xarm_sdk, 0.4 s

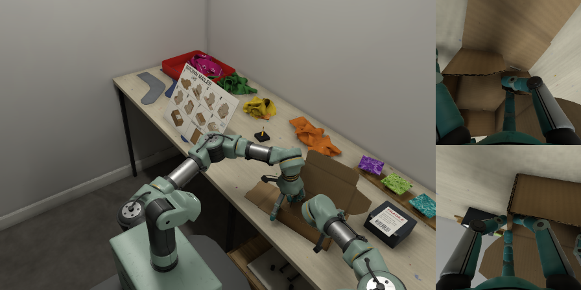R 598 -144 72, 60 -5 -80, 20 98 9, 20, tips 0 -9 147, 13 9 148, -25 14 147. L 593 62 38, 21 0 -98, 34 94 8, 73, tips 0 -5 138, 94 -58 128, -16 -5 146. Base. Camera -149 -433 984, 48 61 -63, 80 -60 3
right.set_servo_cartesian([597.6, -144.0, 72.4, 173.6, 36.6, 164.8])
right.set_gripper_position(119)
right.move_thumb(0.0, -9.4, 146.5)
right.move_index(12.8, 9.2, 147.9)
right.move_middle(-24.9, 14.2, 146.7)
left.set_servo_cartesian([592.6, 61.7, 37.9, 175.5, 11.6, 159.4])
left.set_gripper_position(436)
left.move_thumb(0.0, -5.4, 137.6)
left.move_index(94.1, -58.2, 128.2)
left.move_middle(-16.5, -5.1, 146.2)
base.move(0.0, 0.0, 0.0)

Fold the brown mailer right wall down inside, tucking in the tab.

right.set_servo_cartesian([598.0, -144.0, 64.2, 174.3, 35.3, 165.2])
right.set_gripper_position(26)
right.move_thumb(0.0, -6.5, 145.2)
right.move_index(8.3, -1.9, 144.0)
right.move_middle(-24.8, 14.1, 146.8)
left.set_servo_cartesian([592.3, 62.6, 33.5, 175.8, 10.9, 160.4])
left.set_gripper_position(438)
left.move_thumb(0.0, -17.1, 128.0)
left.move_index(94.7, -57.4, 128.0)
left.move_middle(0.4, 7.4, 136.3)
